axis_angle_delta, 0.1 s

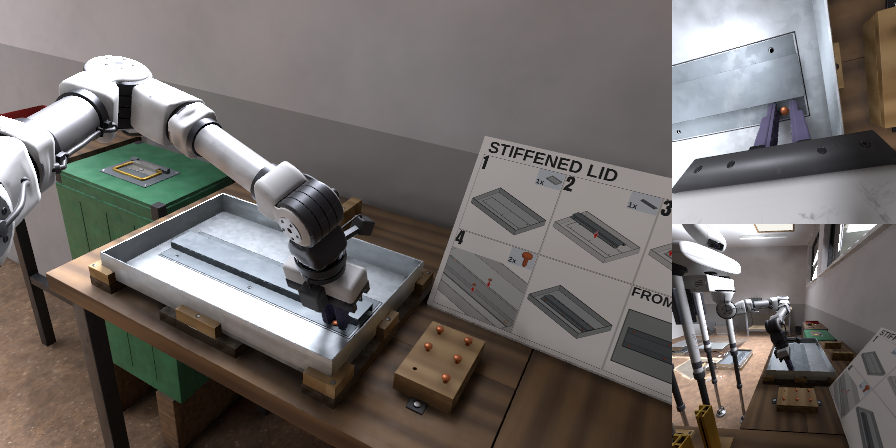R 664 -109 37, 34 7 -94, 22 -98 1, 16. Base. Camera 188 -538 540, 65 60 -47, 70 -72 5

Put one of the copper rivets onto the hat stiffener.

position: 0.0 0.0 0.2; gripper: 2.5
base: 0.0 0.0 0.0
